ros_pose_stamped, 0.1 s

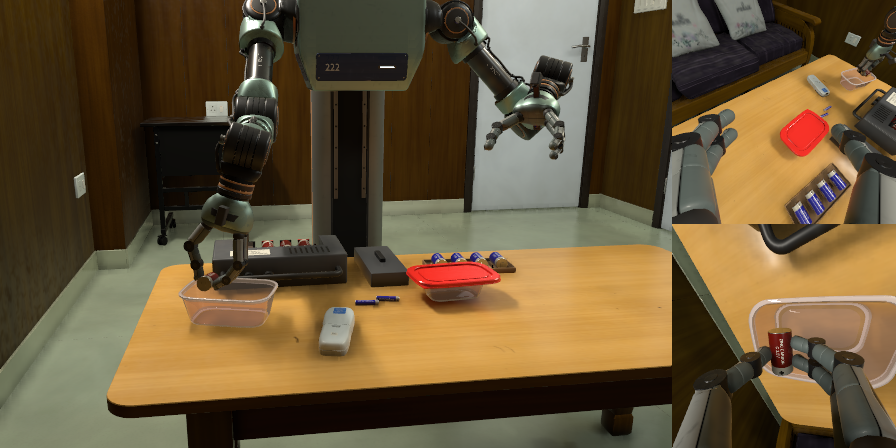R 624 -353 76, 2 -30 -95, 29 92 -28, 19, tips 0 -21 145, 12 15 146, -12 15 146. L 541 238 283, 63 -53 -56, -64 -77 0, 106, tips 0 62 145, 12 -61 147, -12 -61 147. Base. Camera 1639 -272 420, -96 13 -24, 14 99 0
right_pose: {position: {x: 0.6237, y: -0.3528, z: 0.0763}, orientation: {x: 0.142, y: 0.978, z: -0.147, w: 0.033}}
right_gripper: {position: 0.0194}
right_thumb: {thumb_x: 0.0000, thumb_y: -0.0214, thumb_z: 0.1450}
right_index: {index_x: 0.0115, index_y: 0.0148, index_z: 0.1465}
right_middle: {middle_x: -0.0115, middle_y: 0.0154, middle_z: 0.1462}
left_pose: {position: {x: 0.5410, y: 0.2375, z: 0.2832}, orientation: {x: 0.830, y: -0.303, z: 0.440, w: 0.160}}
left_gripper: {position: 0.1060}
left_thumb: {thumb_x: 0.0000, thumb_y: 0.0620, thumb_z: 0.1452}
left_index: {index_x: 0.0115, index_y: -0.0615, index_z: 0.1468}
left_middle: {middle_x: -0.0115, middle_y: -0.0608, middle_z: 0.1469}
base: {forward: 0.0000, left: 0.0000, turn_left: 0.000}

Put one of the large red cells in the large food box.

right_pose: {position: {x: 0.6236, y: -0.3514, z: 0.0533}, orientation: {x: 0.147, y: 0.978, z: -0.147, w: 0.032}}
right_gripper: {position: 0.0048}
right_thumb: {thumb_x: 0.0000, thumb_y: -0.0070, thumb_z: 0.1394}
right_index: {index_x: 0.0115, index_y: 0.0032, index_z: 0.1423}
right_middle: {middle_x: -0.0115, middle_y: 0.0044, middle_z: 0.1415}
left_pose: {position: {x: 0.5410, y: 0.2374, z: 0.2833}, orientation: {x: 0.830, y: -0.303, z: 0.440, w: 0.159}}
left_gripper: {position: 0.1063}
left_thumb: {thumb_x: 0.0000, thumb_y: 0.0619, thumb_z: 0.1453}
left_index: {index_x: 0.0115, index_y: -0.0607, index_z: 0.1461}
left_middle: {middle_x: -0.0115, middle_y: -0.0608, middle_z: 0.1470}
base: {forward: 0.0000, left: 0.0001, turn_left: 0.000}
